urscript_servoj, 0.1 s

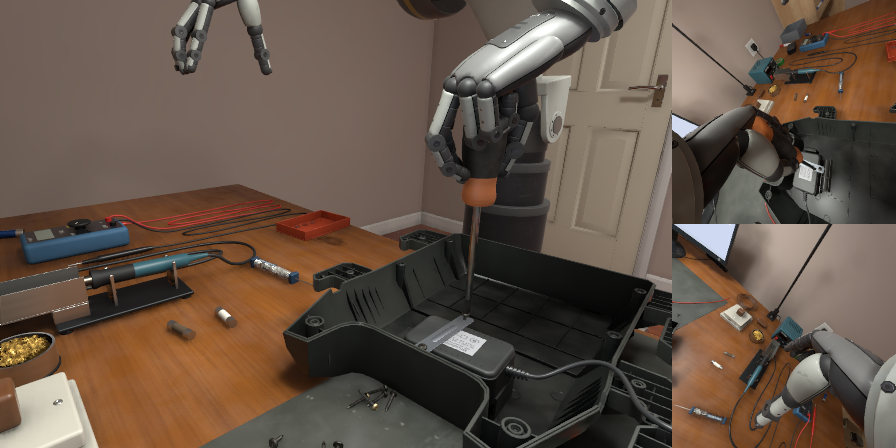R joints 107 34 -107 109 -125 70 -95, 594 -69 280, 0 0 -100, 100 0 0, 81, tips 13 -10 103, 18 89 104, 3 90 105, -11 90 102, -24 88 86. L joints 80 68 -88 108 85 -45 3, 528 239 195, -13 -6 -99, -79 61 7, 20, tips 12 -23 104, 20 -54 104, 5 -56 104, -9 -36 47, -18 -35 43. Torso joints 264. Camera 836 427 254, -61 -73 -30, -77 63 1
servoj([1.8729, 0.6011, -1.8600, 1.9070, -2.1779, 1.2139, -1.6595]) # right
rq_move(0) # right
set_thumb([0.013, -0.010, 0.103]) # right
set_index([0.018, 0.089, 0.104]) # right
set_middle([0.003, 0.090, 0.105]) # right
set_ring([-0.011, 0.090, 0.102]) # right
set_little([-0.024, 0.088, 0.086]) # right
servoj([1.4000, 1.1907, -1.5315, 1.8889, 1.4821, -0.7835, 0.0494]) # left
rq_move(193) # left
set_thumb([0.012, -0.023, 0.104]) # left
set_index([0.020, -0.054, 0.104]) # left
set_middle([0.005, -0.056, 0.104]) # left
set_ring([-0.009, -0.036, 0.047]) # left
set_little([-0.018, -0.035, 0.043]) # left
set_torso([0.264])

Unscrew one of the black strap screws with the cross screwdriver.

servoj([1.8741, 0.6017, -1.8596, 1.9070, -2.1771, 1.2137, -1.6604]) # right
servoj([1.4026, 1.1291, -1.5049, 1.7508, 1.7898, -0.9064, -0.5068]) # left
rq_move(240) # left
set_thumb([0.015, -0.044, 0.097]) # left
set_index([0.018, -0.047, 0.103]) # left
set_middle([0.005, -0.049, 0.101]) # left
set_ring([-0.009, -0.036, 0.046]) # left
set_torso([0.263])
